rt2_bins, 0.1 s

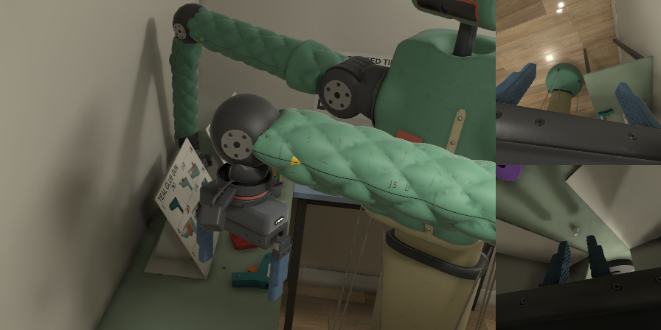R -51 -838 860, 2 49 -87, -100 5 0, 24. L 797 -25 1416, 0 0 -100, 0 -100 0, 110. Base. Camera 1273 329 1888, -71 -53 -46, -62 79 5

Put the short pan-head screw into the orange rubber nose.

0 129 128 125 128 128 128 199 128 128 128 128 128 128 0 128 128 128
